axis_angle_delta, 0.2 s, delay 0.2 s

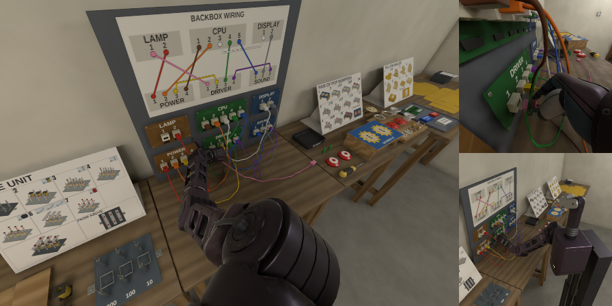R 427 -639 969, 48 -50 -72, -70 -71 2, 5, tips 8 27 105, 13 53 106, 6 38 53, -9 36 47, -18 35 42. Base. Head -65 43. Camera 87 -79 1578, 31 -66 -68, -90 -43 0

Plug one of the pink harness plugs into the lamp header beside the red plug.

position: -0.6 0.1 0.0; rotation: 0.05 0.03 1.00 1.0; gripper: 0.0; thumb: 0.5 1.3 -0.4; index: 0.2 -1.4 -0.4; middle: 0.0 0.0 -0.1; ring: 0.0 0.0 0.0; little: 0.0 0.0 0.0
base: 0.0 0.0 0.0
